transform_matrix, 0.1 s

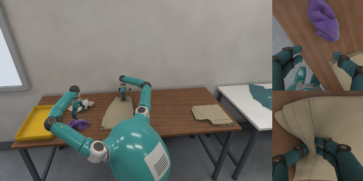R 537 -485 821, -11 12 -99, -69 71 16, 8, tips 0 -24 144, 12 1 145, -12 0 145. L 513 61 975, 1 0 -100, 25 -97 1, 65, tips 0 42 146, 12 -40 147, -12 -40 147. Base. Camera -531 646 1877, 53 -67 -52, -78 -62 0
right matrix: -0.716 -0.690 -0.110 0.537 -0.699 0.706 0.117 -0.485 -0.003 0.160 -0.987 0.821; gripper: 0.008; thumb: 0.000 -0.024 0.144; index: 0.012 0.001 0.145; middle: -0.012 0.000 0.145
left matrix: 0.968 0.251 0.013 0.513 0.251 -0.968 -0.002 0.061 0.012 0.005 -1.000 0.975; gripper: 0.065; thumb: 0.000 0.042 0.146; index: 0.012 -0.040 0.147; middle: -0.012 -0.040 0.147
base: 0.000 0.000 0.000

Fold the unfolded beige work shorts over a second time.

right matrix: -0.716 -0.689 -0.118 0.537 -0.699 0.706 0.119 -0.486 0.001 0.167 -0.986 0.818; gripper: 0.000; thumb: 0.000 -0.001 0.135; index: 0.012 -0.018 0.135; middle: -0.012 -0.017 0.136
left middle: -0.012 -0.041 0.147
